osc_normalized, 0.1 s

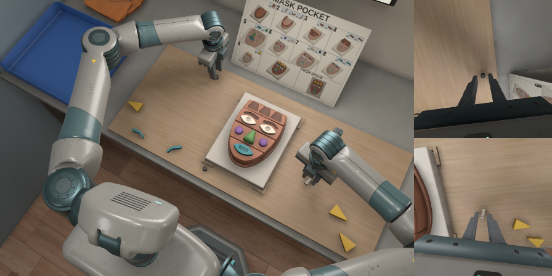R 506 -228 54, -1 0 -100, -24 -97 0, 25. L 709 239 52, 0 0 -100, 100 0 0, 32. Base. Camera 66 -211 1264, 30 26 -92, 51 -86 -8

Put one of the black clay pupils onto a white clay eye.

[0.000, 0.000, 0.000, 0.000, 0.000, 0.000, 0.60, 0.002, 0.001, -0.027, 0.000, 0.000, 0.000, 0.50, 0.000, 0.000, 0.000]
